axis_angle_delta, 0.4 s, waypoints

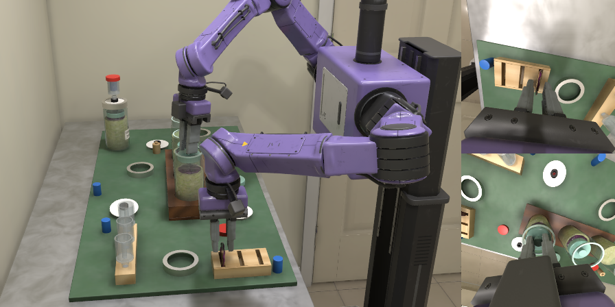R 497 42 182, 9 5 -99, 48 -88 0, 18. L 449 317 76, 0 -1 -100, 100 -2 0, 21. Base. Camera 584 1337 735, -13 -91 -40, -99 14 1

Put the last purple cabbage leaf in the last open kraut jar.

right position: -0.1 0.0 -2.2; rotation: -0.18 -0.94 0.30 0.2; gripper: 1.3
left position: 0.0 0.0 0.0
base: 0.0 0.0 0.0
